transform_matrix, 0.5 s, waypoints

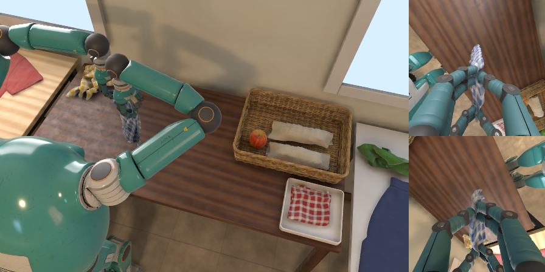R 361 -152 1094, 10 1 -99, -86 51 -8, 0, tips 0 -11 146, 12 6 147, -12 4 147. L 416 -60 1103, 10 1 -100, 85 -52 8, 0, tips 0 9 146, 12 -6 147, -12 -6 147. Base. Camera -327 -607 2050, 56 16 -81, 29 -96 2
right matrix: -0.504 -0.858 0.100 0.361 -0.862 0.507 0.006 -0.152 -0.056 -0.083 -0.995 1.094; gripper: 0.000; thumb: 0.000 -0.011 0.146; index: 0.012 0.006 0.147; middle: -0.012 0.004 0.147
left matrix: 0.518 0.850 0.098 0.416 0.854 -0.521 0.010 -0.060 0.060 0.079 -0.995 1.103; gripper: 0.000; thumb: 0.000 0.009 0.146; index: 0.012 -0.006 0.147; middle: -0.012 -0.006 0.147
base: 0.000 0.000 0.000

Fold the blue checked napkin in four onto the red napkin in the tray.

right matrix: -0.234 -0.970 0.069 0.347 -0.972 0.235 -0.001 -0.214 -0.015 -0.068 -0.998 1.096; thumb: 0.000 -0.002 0.142; index: 0.012 0.000 0.144; middle: -0.012 -0.002 0.145
left matrix: 0.246 0.966 0.072 0.373 0.969 -0.248 0.011 -0.110 0.028 0.067 -0.997 1.103; thumb: 0.000 0.000 0.143; index: 0.012 0.001 0.145; middle: -0.012 0.001 0.145
